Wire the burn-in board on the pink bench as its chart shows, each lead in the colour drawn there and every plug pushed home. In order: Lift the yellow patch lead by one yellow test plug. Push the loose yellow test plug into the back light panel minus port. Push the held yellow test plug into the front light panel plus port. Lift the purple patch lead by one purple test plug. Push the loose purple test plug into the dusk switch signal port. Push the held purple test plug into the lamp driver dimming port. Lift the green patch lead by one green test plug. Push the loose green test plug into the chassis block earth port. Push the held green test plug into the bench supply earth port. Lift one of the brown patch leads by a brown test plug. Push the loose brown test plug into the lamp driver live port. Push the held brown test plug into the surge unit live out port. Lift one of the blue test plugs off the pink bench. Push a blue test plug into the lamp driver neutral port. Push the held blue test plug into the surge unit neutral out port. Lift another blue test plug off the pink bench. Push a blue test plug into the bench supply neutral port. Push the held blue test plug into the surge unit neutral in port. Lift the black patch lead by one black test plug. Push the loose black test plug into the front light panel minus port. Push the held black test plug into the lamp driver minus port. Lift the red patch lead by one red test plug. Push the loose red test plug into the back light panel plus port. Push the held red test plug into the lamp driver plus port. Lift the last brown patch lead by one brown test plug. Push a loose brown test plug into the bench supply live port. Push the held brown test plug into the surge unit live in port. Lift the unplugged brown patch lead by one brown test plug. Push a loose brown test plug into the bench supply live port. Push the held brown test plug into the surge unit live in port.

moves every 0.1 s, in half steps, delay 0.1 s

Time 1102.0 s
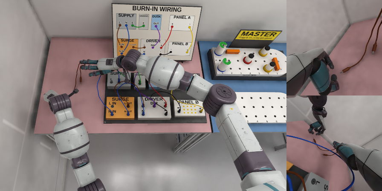C565 R468772410484595527402481509035t572628591i537677620m506690625e601713342 L405793368502600502582500443011t524464633i526420635m509446593e464775249

L501500503499500502500
hold
hold
Rm501500499
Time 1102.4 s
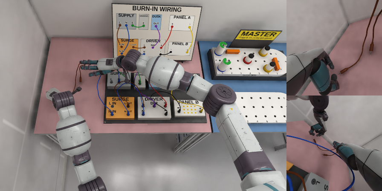C565 R468772410484595527402481509035t572628591i537677620m506689626e601714342 L406793370500600500582500442009t524463633i526420635m509446593e464774250

hold
L506504507
L515510518
L521516529
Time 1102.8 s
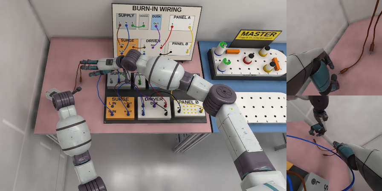C565 R468772410484595527402481509035t572628591i537677620m507689626e601714342 L406793370500600500582500443009t524463633i526420635m509446593e464774251

L525520535
L525520535
L523522530
Rm499501499 L516522521
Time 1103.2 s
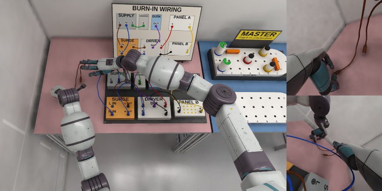C565 R468772410484595527402481509035t572628591i537677620m507689626e601714342 L411797377500600500582500442009t524463633i526420635m509446593e468773255

L510522512
L506514507
hold
Rm500500501 L502502501
